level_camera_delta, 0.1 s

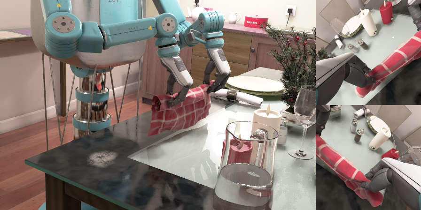R 66 361 1180, -23 94 24, 74 33 -58, 0, tips 16 36 125, 22 50 126, 4 47 126. L 194 361 1340, -29 94 17, -74 -34 58, 0, tips 16 -36 125, 21 -51 126, 4 -48 126. Base. Camera 490, 2 30 95, 100 -6 0

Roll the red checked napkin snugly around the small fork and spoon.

R502498499500500501500t500512496i499492497m500498498 L501498499500500500500t500489497i500506498m500504498 B500500500
